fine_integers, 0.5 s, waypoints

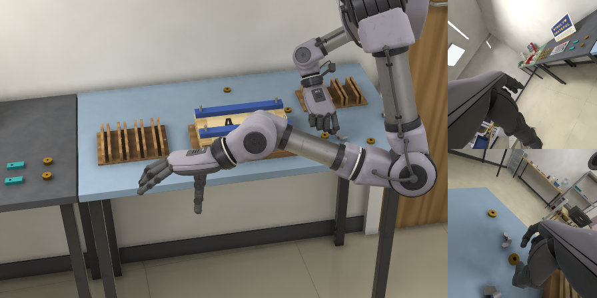R 50 -293 27, 0 0 -100, -36 93 0, 17, tips 16 24 108, 23 69 110, 5 44 74, -11 40 66, -27 38 60. L 432 342 310, 41 23 -89, -91 21 -36, 96, tips 15 12 123, 26 -105 124, 5 -106 125, -16 -106 122, -40 -102 103. Base. Camera 282 1489 1264, 3 -81 -59, -100 -1 -3
4994,-29307,2667,-5813,30860,-2,1684,1578,2429,10840,2287,6875,10976,500,4351,7430,-1129,4003,6627,-2705,3763,5955,43213,34195,30968,-17173,20380,-1256,9600,1502,1199,12308,2592,-10544,12443,500,-10620,12530,-1612,-10634,12168,-3972,-10203,10318,0,0,0

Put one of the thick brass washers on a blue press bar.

4971,-29365,-200,-5815,30862,-8,1690,1566,2415,10798,2278,6893,10952,500,4352,7441,-1130,4001,6572,-2705,3761,5903,43222,34205,30977,-17173,20380,-1257,9600,1500,1199,12308,2592,-10544,12443,500,-10620,12530,-1612,-10634,12168,-3972,-10203,10318,19,-2,1
